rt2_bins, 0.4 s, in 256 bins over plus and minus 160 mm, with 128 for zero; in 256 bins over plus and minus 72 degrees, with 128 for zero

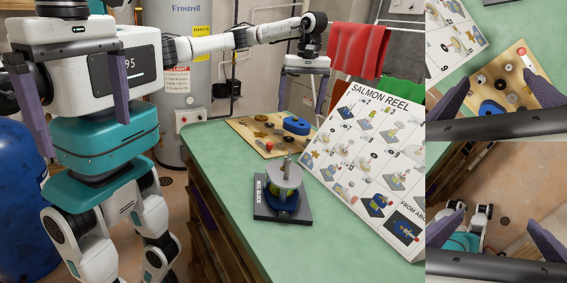R 297 -226 290, 0 0 -100, 0 -100 0, 128. L 467 413 168, 0 -1 -100, -92 -39 1, 107. Base. Camera 670 -462 476, -46 76 -45, 85 52 1

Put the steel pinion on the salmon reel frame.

0 128 128 128 128 128 128 0 158 193 103 128 128 128 42 128 128 128
